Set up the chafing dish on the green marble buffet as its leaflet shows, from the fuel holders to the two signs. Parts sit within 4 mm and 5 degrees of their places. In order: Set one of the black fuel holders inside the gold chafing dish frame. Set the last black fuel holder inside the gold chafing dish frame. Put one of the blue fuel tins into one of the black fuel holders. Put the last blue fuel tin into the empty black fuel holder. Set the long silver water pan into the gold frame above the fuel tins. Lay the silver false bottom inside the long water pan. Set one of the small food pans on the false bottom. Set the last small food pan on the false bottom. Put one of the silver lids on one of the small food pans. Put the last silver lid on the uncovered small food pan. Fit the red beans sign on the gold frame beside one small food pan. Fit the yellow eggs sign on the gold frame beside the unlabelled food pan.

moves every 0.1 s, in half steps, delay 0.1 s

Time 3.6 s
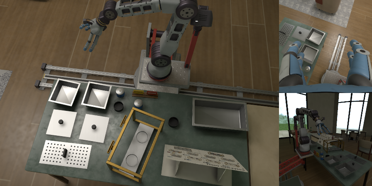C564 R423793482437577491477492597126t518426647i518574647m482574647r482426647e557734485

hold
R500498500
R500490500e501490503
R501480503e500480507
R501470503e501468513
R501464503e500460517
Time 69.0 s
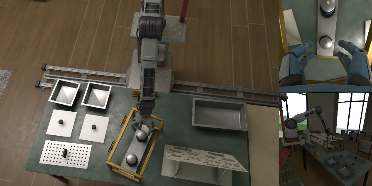C564 R503860371492597476404499530067t519458647i518542647m482542647r482458647e512724439

R555414522487464508500t500496500i500504500m500504500r500496500
R569436527487464505500t500498500i500501500m500502500r500498500
R582462529488464504500t500495500i500505500m500505500r500495500
R586480529487464501500t500499500i500501500m500501500r500499500
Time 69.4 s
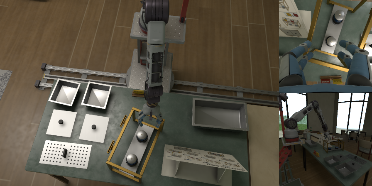C564 R515844375495594465400496505074t519455647i518545647m482545647r482455647e518708449

R591496530487462498500t500496500i500504500m500504500r500496500
R589504533487462498500t500499500i500502500m500501500r500498500
R589510533488462497500t500495500i500505500m500505500r500495500
R589514533490462493500t500493500i500507500m500507500r500493500
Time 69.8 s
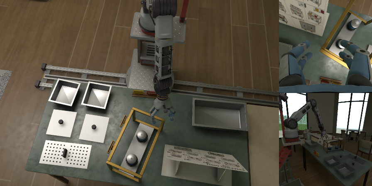C564 R533842380505590457402496480081t519451647i518548647m482548647r482451647e525703454

R589516533491462492500t500490500i500510500m500510500r500490500
R586514534491464492500t500490500i500511500m500511500r500489500
R584512533488464492500t499491500i500510500m500510500r500491500
R583512534490462491500r500494500
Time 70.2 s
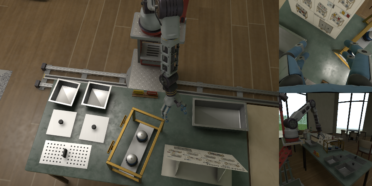C564 R551845387521586454411498455104t519440647i518560647m482560647r482440647e531704454

R581512533491462492500
R581512533492462490500t500499500
R583514531492462490500
R584514530492462490500
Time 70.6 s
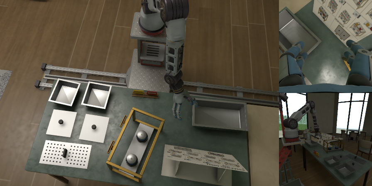C564 R568847393538582457425499433112t518436647i518564647m482564647r482436647e537706453

R585516528492462490500
R586520526492462487500
R586526522492462487500
R589532521493462488500
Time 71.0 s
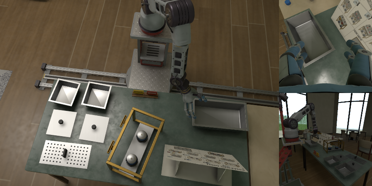C564 R586851399554576465445500416112t518436647i518564647m482564647r482436647e543712450

R591538518495464487500
R594546515495464487500
R593554509496466488500
R588558506498468489500
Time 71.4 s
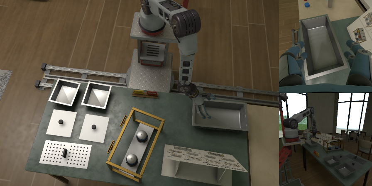C564 R605859403568570477469500405112t518436647i518564647m482564647r482436647e551723445

R575556503498472489500
R560550500498478492500
R543536497499486494500
R527524496499492497500
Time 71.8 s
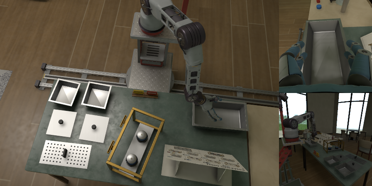C564 R620869404575565490486500401112t518436647i518564647m482564647r482436647e559739441

R513514499
hold
R500500500
hold
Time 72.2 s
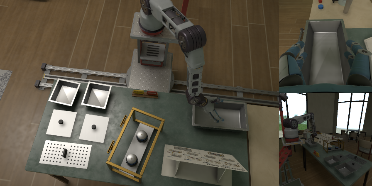C564 R622872403576564491489500401112t518436647i518564647m482564647r482436647e561743440

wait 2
R502522501
R504544501
R507558500
R510554499
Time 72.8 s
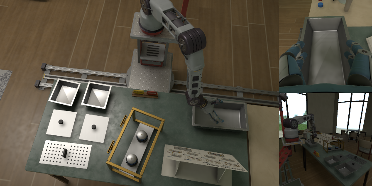C564 R623877403576564491489500401112t518436647i518564647m482564647r482436647e562747439

R510546499
R508538498
R506530499
R506530499
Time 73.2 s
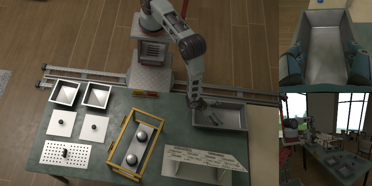C564 R625886403576564492489500401112t518436647i518564647m482564647r482436647e564756438

R506530499
R506530499
R506528499
R506526499
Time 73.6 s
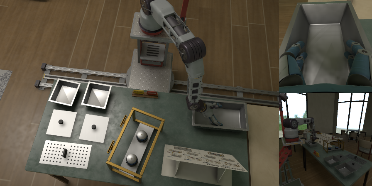C564 R626892403576564491489500401112t518436647i518564647m482564647r482436647e565762437

R504518501
hold
hold
hold
hold
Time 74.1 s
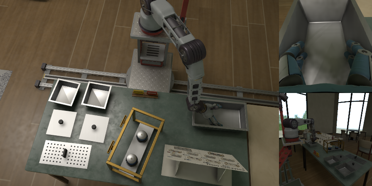C564 R627895403576564491489500401112t518436647i518564647m482564647r482436647e565766437

Rt500494498i500506498m500506498r500494498
Rt500481493i500519494m500519494r500481494
Rt500473488i500531487m500531487r500469487
Rt500472484i500531484m500532484r500469484
Rt500474485i500530483m500532483r500469483
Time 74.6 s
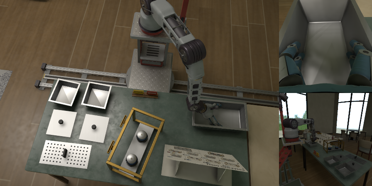C564 R627895403576564491488500401126t518426644i518572646m482570646r482429646e565766437

Rt500475485i500531482m500533481r500469482
Rt501470479i500538476m500540475r500466478
R500502500501498498500t501465474i500544470m500546468r500462473
Rt501461470i500549464m500551462r500458468
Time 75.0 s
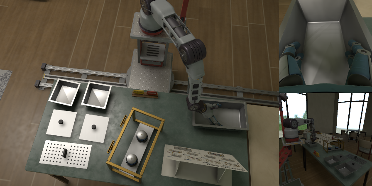C564 R627895403576565490488499401126t518425643i518569647m482567648r482425645e566765437

Rt501458465i500554457m500556454r500455462
R502502501t501457461i500558448m500561445r500453456
Rt501456459i500561442m500562442r500450450
Rm500563441r500449447
Ri500561442r500448446
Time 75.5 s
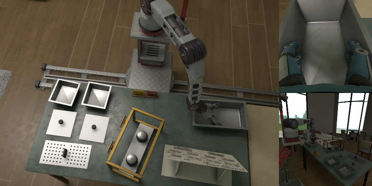C564 R627895403576565491489498401126t518424642i518567649m482566650r482423646e566765437

hold
Rr500448445
Rt501455459
Rt501454459
hold
Rt501454458
Rt501455458
Rt501455458
Rt501455458
R498496499
R493478500t501455458
R483456500t501455458
R460434502t501454458
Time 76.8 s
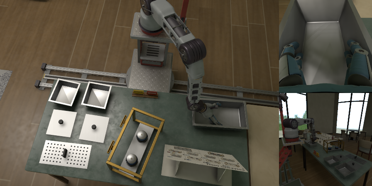C564 R626893403576565491489499401126t518423642i518567649m482565650r482423646e565764437

R436426505501502498500
R422420508501508498500
R420418509500516500500
R416418506500522500500t501456458
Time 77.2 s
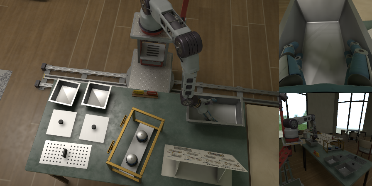C564 R613879404576564488485500401126t518422642i518567649m482565650r482423646e558750437

R414420502500528500500
R412422499500534500500t501455458
R410426495500536500500
R409430489500538500500t501455458
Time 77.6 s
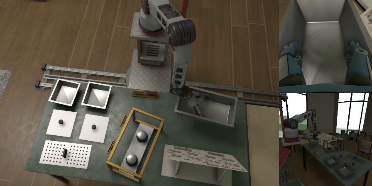C564 R596863405572564472464499407126t518422642i518567649m482565650r482423646e547732439

R409436485500538500500
R411440481500538500500
R412446477501540498500
R412450472500540500500t501455458
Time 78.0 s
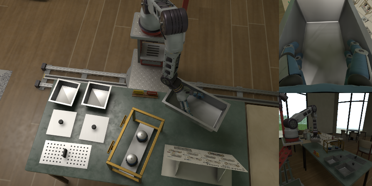C564 R578851401562564455441499419126t518423642i518567649m482565650r482423646e537718444

R414454471500540500500
R416458470500540500500
R419460467500540500500
R419462467500540500500
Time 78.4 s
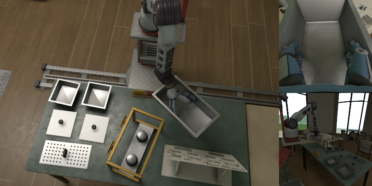C564 R560843395547564439421500439126t518422642i518567649m482565650r482423646e530710449

R418460464500540500500t502455458
R419462467500540500500
R419462467499540502500
R419462467499540502500t502455457
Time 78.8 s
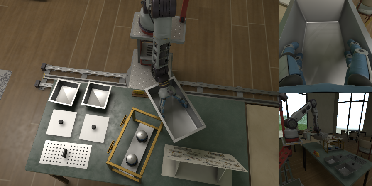C564 R543835388528564429407500463126t518422642i518567649m482565650r482423646e525703454

R416462463500540500500t502455457
R416462460500540500500t502455457
R413464458500540500500t502455457
R411470452499540502500t502454457
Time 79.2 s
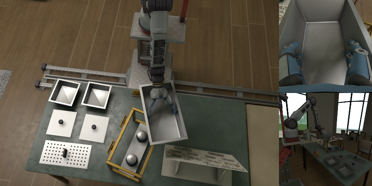C564 R525829380507565424400500490126t518423642i518567649m482565650r482423646e521699458

R411482445500538500500t502454457
R414498438500538500500
R416512431500536500500t502455457
R428528428499534502500t502455457
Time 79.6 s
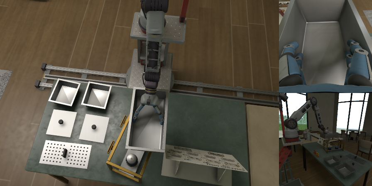C564 R507827368487565425402500517126t518422642i518567649m482565650r482423646e517700457

R439540430499530502500t502455457
R458544438500524500500
R471540449500518500500t502455457
R486532467499512502500t502455457
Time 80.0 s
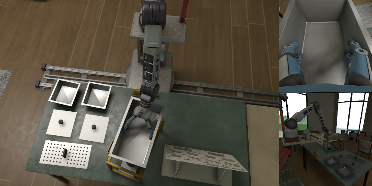C564 R495835355472565429407500536126t518422642i518567649m482565650r482423646e515711448

R495524482499506502500t502455457
R499510494t502456457
Rt502456457
R500496500t502455457
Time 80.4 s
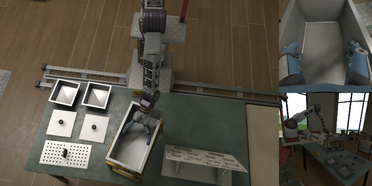C564 R493840352469564430408499540126t518423642i518567649m482565650r482423646e515717443

Rt502455457
Rt502454457
Rt502455457
Rt502455457
Rt502455457
Rt502454457
Rt502454457
Rt502455457
Rt502456457
Rt502456457
Rt502455457
Rt502455457
Rt502455457
Rt502455457
Rt502455457
Rt502455457
Rt502455457
Rt502455457
Rt502455457
Rt502455457
R502502501t502455457
R506518502500502500500t502455457
R508538503
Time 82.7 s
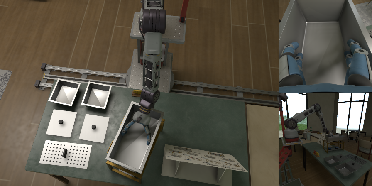C564 R493840352469564430408499540126t518422642i518567649m482565650r482423646e515717443

R508558503501504503500t502455457
R502566504
R502566501t503454457
R499556502
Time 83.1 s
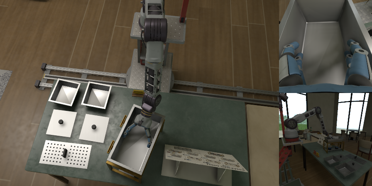C564 R494852352466564431409498542126t518423642i518567649m482565650r482423646e517726438

R502546501t503454457
R500534500500500500500m500563440
R500526500t503455457
R502524501r500448445
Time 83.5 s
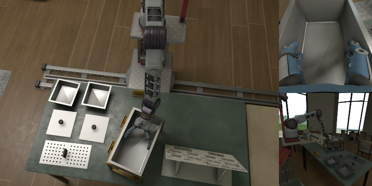C564 R494861352466564431409498542126t518421642i518567649m482565650r482423646e517734434

R502520501t502456457
R502516501t502456457r500448445
R502510501t502456457
Rt502455457i500561442r500448445
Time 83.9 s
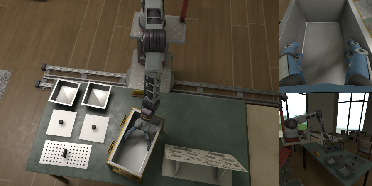C564 R494865352466564431409498542126t519423642i518567649m482565650r482423646e516738433

Rt502455457
Rr500448445
Rt502454457
Rt501479489i500520490m500523488r500488493
Rt500491498i500504497m500507495r500504500
Rt500499501i500498497m500501496r500511500
Rt500503503i500493499m500496498r500511501
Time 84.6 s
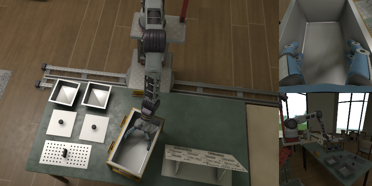C564 R494866352467564431409498542126t518422643i518568647m482566648r482425645e516738433

Rt500506503i500496500m500498499r500509501
Rt500509502i500495500m500496500r500506501
Rt500511501i500496500m500496500r500506501
Rt500511500r500505500
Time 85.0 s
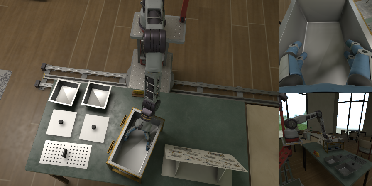C564 R494866352466564431409498542115t519430647i518561647m482562647r482437647e517738433

Rt500506500m500499500r500502500
Rt500504501i500490501m500491501r500509501
Rt500499500i500499500m500499500r500501500
Rt500502500i500502500
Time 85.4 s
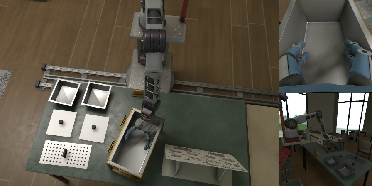C564 R494866352466564431409498542100t518438647i518555647m482556647r482443647e517738433

Rm500504499r500497499
Rt500503500
Rm500501500r500499500
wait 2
R500478500
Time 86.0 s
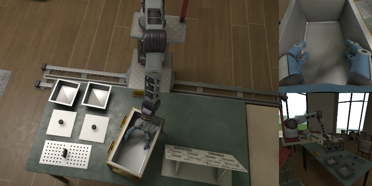C564 R494866352466564431409498542102t518441647i518559647m482559647r482441647e517738433

R500452500
R500420500
R494408501t500502500i500499500m500499500r500501500
R468408500507498500500t500505500i500496500m500495500r500505500
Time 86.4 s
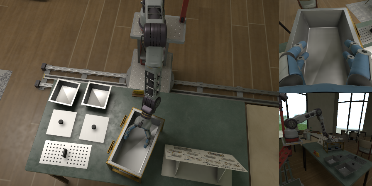C564 R494855352466564431409498542102t518441647i518559647m482559647r482441647e517731436

R436428502513498499500t500506500i500494500m500494500r500506500
R408460508520498499500t500508500i500492500m500491500r500509500
R398490518524500500500t500508500i500490500m500495500r500505500
R406510521528496497500t500507500i500489500m500493500r500507500
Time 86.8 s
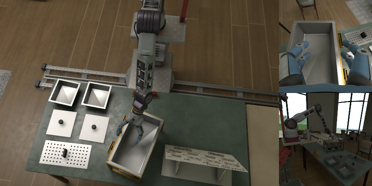C564 R481843353467571437409494540087t518449647i518552647m482552647r482448647e510719443

R423516518527492492500t500505500i500489500m500492500r500508500
R441514506519486489500t500505500i500489500m500490500r500510500
R452510492513484487500t500506500i500490500m500489500r500511500
R462500482504484491500t500507500i500490500m500489500r500512500
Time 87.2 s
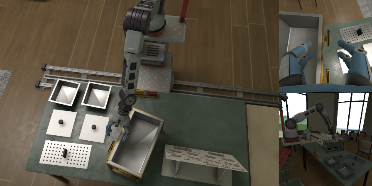C564 R466846356476581447406493533066t518456647i518539647m482542647r482457647e498719445

R465492477499488494500t500507500i500495500m500488500r500512500
R466488475495490497500t500508500i500495500m500495500r500505500
R466488475493490496500t500505500i500496500m500495500r500505500
R460486470492492497500t500506500i500494500m500495500r500505500
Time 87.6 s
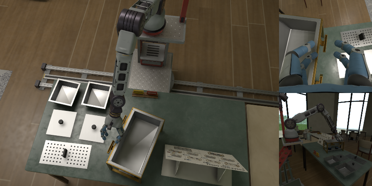C564 R459844352484582445403498525050t518466647i518532647m482532647r482468647e491721445

R447482467488492499500t500508500i500494500m500495500r500505500
R448484470489494502500t500506500i500494500m500495500r500505500
R457488478492496502500t500506500m500495500r500505500
R476494486t500503499i500496499m500496499r500504499
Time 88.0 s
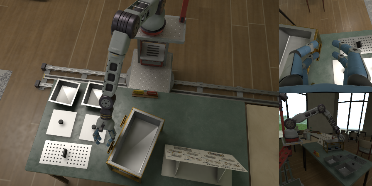C564 R450841346487579440402499520035t518473647i518525647m482526647r482474647e484725446

R487498494t500507498i500490497m500491497r500509497
Rt500502500i500498500m500498500r500502500
Rt500504499i500494499m500494499r500506499
Rt500498501i500505501m500503501r500497501
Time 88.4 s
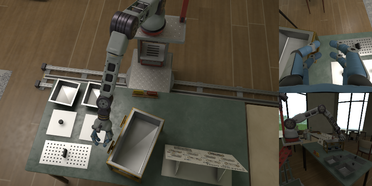C564 R448841345487578439402500520024t518479646i518519646m482520646r482480646e483726446

Rm500503501r500497501 B500499500
B500491500
B500478500
B500462500
B500449500
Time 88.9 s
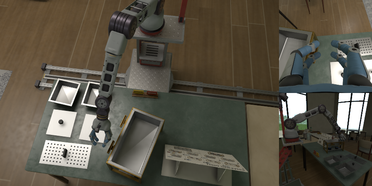C564 R444841345487578439402499520030t518477647i518523646m482523647r482478646e479726446

B500441500
B500436500
B500437499
B501441499
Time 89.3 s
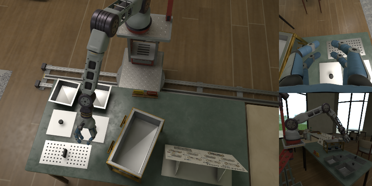C564 R422841348487578439402499520030t518477647i518523646m482523647r482477646e457726449

B501450500
B500461500
B499476500
hold
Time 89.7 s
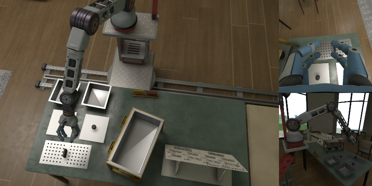C564 R400841351487578439402500520030t518477647i518523646m482523647r482477646e436726452

hold
hold
hold
hold
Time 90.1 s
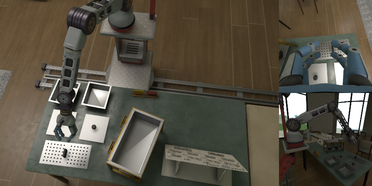C564 R398841352487578439402500520030t518477647i518523646m482523647r482477646e434726452

R488516499
R477534499503498499500
R467560499
R462574499506496499500
